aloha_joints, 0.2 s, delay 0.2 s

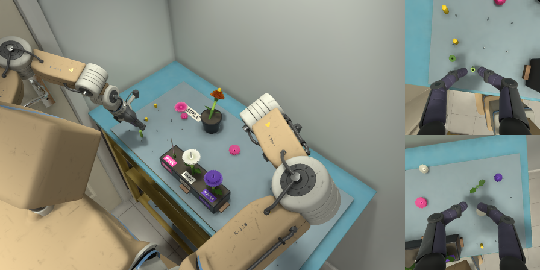R joints 125 29 -120 91 -75 8 -96, 509 -314 161, 31 -15 -94, -43 -90 0, 18, tips 0 -18 146, 0 17 146. L joints 118 28 -121 110 -60 -4 -106, 464 218 80, 34 -3 -94, -9 -100 0, 19, tips 0 18 146, 0 -17 146. Torso joints 447. Base. Camera -19 -393 917, 52 35 -78, 52 -86 -4
[2.053, 0.491, -2.110, 1.911, -1.044, -0.075, -1.850, 0.15, 0.000, 0.018, 0.146, 0.000, -0.017, 0.146, 2.180, 0.513, -2.091, 1.588, -1.303, 0.138, -1.684, 0.15, 0.000, -0.018, 0.146, 0.000, 0.017, 0.146, 0.447, 0.000, 0.000, 0.000]

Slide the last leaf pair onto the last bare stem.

[2.051, 0.493, -2.111, 1.911, -1.042, -0.078, -1.854, 0.15, 0.000, 0.018, 0.146, 0.000, -0.017, 0.146, 2.069, 0.408, -2.120, 1.383, -1.336, 0.125, -1.491, 0.16, 0.000, -0.019, 0.147, 0.000, 0.018, 0.147, 0.447, 0.000, 0.000, 0.000]
